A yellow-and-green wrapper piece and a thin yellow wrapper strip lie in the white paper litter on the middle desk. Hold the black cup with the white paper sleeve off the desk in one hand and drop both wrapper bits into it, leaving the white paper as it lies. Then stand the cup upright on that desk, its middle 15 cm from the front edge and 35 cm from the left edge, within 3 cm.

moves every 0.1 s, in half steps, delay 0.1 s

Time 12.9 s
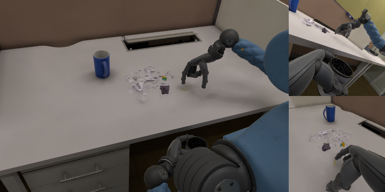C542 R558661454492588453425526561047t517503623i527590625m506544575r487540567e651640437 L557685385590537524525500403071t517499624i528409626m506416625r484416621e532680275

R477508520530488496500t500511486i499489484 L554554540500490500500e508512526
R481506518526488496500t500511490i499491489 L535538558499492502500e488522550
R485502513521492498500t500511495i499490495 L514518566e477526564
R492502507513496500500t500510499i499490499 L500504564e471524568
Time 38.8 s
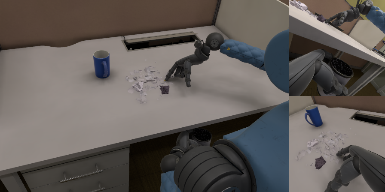C542 R545666460473575440441537572072t517487621i529607623m506544575r487540566e644632440 L566697407588538529532500405069t517499624i527411626m506416625r484416621e528686292

R543502502i500498500
R544500496i500497500
R539500487i500497501
R533498485i500496501
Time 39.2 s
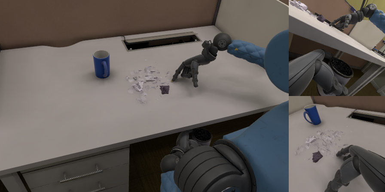C542 R553666461473575440441537572071t517487621i529605623m506544575r487540566e652632440 L566697407588538529532500405069t517499624i527411626m506416625r484416621e528686292

R521486488i500495502
R507472494t500506502i499490503
R496462505505496498500t500512502i499489501
R491464511512490497500t500514502i499489498
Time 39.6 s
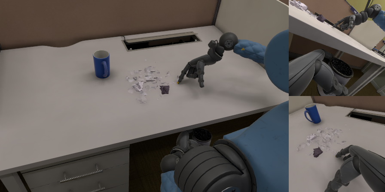C542 R557664459474575439441537572067t517488622i528599625m506544575r487540566e656631440 L567697407588538529532500405069t517499624i527411626m506416625r484416621e528686292

R486480516520484496500i500493496
R482498520524480496500i500493489
R481508522527480495500i500489485
R482508525527480495500t499501496i499490488
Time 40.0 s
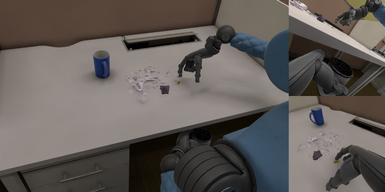C542 R555660463482583448434530569045t517503626i527585621m506544575r487540566e651627442 L567697407588538529532500405069t517499624i527411626m506416625r484416621e528686292

R483506523527480495500t500506491i499490494
R481506522527480495500t500511485i499490499
R483506518524482496500t500510486i499488499
R485506518520484496500t500509492i499488500
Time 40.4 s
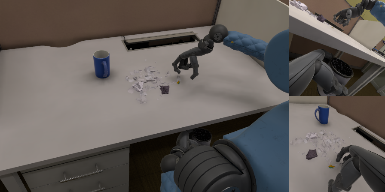C542 R551663469493593464425519563031t517510616i526571609m506544575r487540566e644625442 L566697407588538529532500405069t517499624i527411626m506416625r484416621e528686292

R492502514517488497500t500510497i499495500
R494500508512492499500t500511499i499495500
Rt500511500
Rt500509500
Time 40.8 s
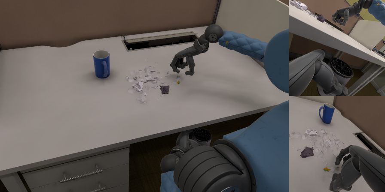C542 R549664473499597475419514557013t517523608i525561609m506544575r487540566e641624442 L566697407588538529532500405069t517499624i527411626m506416625r484416621e528686292

R501498498t500508500
Rt500498499i500497499m500500499
Rt500498499i500499500m500499500
Rt500501499m500499500
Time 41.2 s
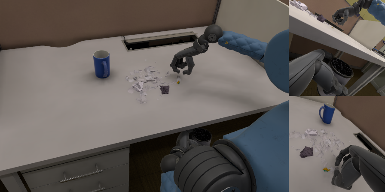C542 R548664473499597475419514557003t517532608i525558609m506544575r487540566e641624442 L566697407588538529532500405069t517499624i527411626m506416625r484416621e528686292

Rt500503500i500501500m500500501
Rt500502500i500503500m500501500
R502496496t500495500i501509500
R502496495498502499500t500489501i501514500
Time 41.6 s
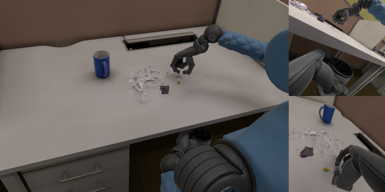C542 R548664473499597475419514557003t517532607i525558609m506544575r487540566e641624442 L566697407588538529532500405069t517499624i527411626m506416625r484416621e528686292

R503494493495504502500t500485501i501517501
R502492490492506503500t500485506i501517507
R504492486488510501500t500483512i501517514
R506490483486512502500t500483514i501516514
